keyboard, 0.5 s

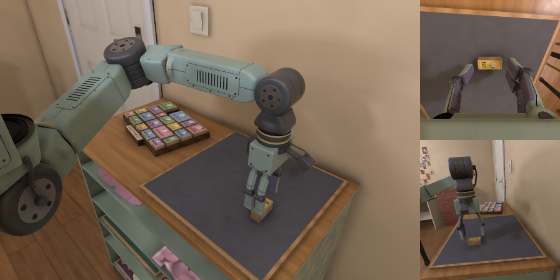R 120 428 448, 0 100 0, -66 0 -75, 67. Base. Camera 494, 0 53 84, 100 0 0

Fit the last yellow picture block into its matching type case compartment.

> f19
